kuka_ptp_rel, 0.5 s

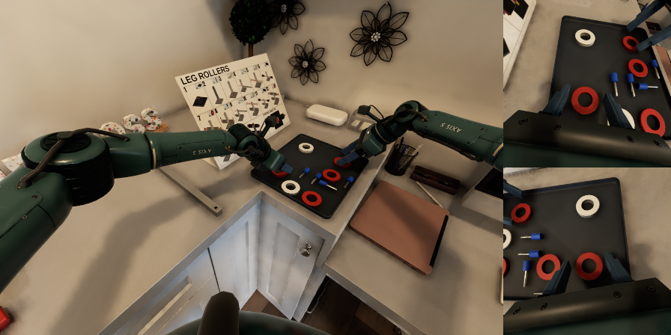R joints 82 55 -91 59 -61 60 -58, 614 -375 37, 35 45 -82, 79 -61 0, 62. L joints 87 0 -105 60 -90 30 6, 599 -159 37, 38 -59 -71, -84 -54 0, 62. Torso joints 419. Base. Head -7 40. Camera 114 -10 442, 76 -9 -64, -12 -99 0

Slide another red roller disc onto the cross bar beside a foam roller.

R: PTP_REL {A1 -1.91, A2 -0.76, A3 0.22, A4 -1.29, A5 0.53, A6 -1.21, A7 -1.47}
L: PTP_REL {A1 -1.65, A2 -0.52, A3 -0.33, A4 -1.40, A5 -0.27, A6 -0.97, A7 -0.92}
